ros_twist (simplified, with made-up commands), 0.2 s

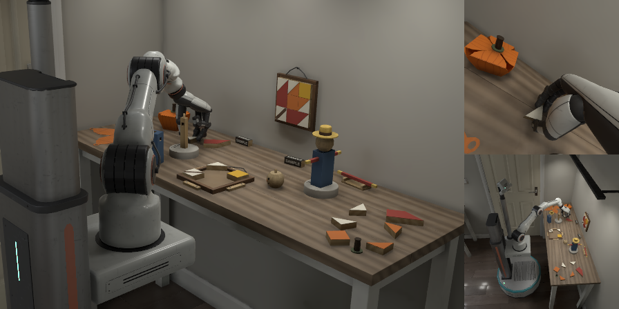R 710 518 824, 0 -1 -100, 100 -6 0, 29, tips 21 41 177, 35 91 178, 9 90 178, -14 57 90, -30 56 81. Base. Camera -748 -1155 1499, 67 67 -32, 71 -70 3

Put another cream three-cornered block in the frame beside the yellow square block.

twist: {linear: {x: 0.002, y: -0.011, z: 0.119}, angular: {x: 0.05, y: -0.06, z: -0.09}}
gripper: {position: 0.014}
thumb: {thumb_x: 0.000, thumb_y: 0.000, thumb_z: 0.000}
index: {index_x: 0.000, index_y: 0.000, index_z: 0.000}
middle: {middle_x: 0.000, middle_y: 0.001, middle_z: -0.005}
ring: {ring_x: 0.000, ring_y: -0.001, ring_z: -0.017}
little: {little_x: -0.001, little_y: 0.005, little_z: -0.015}
cmd_vel: {linear: {x: 0.000, y: 0.000}, angular: {z: 0.00}}
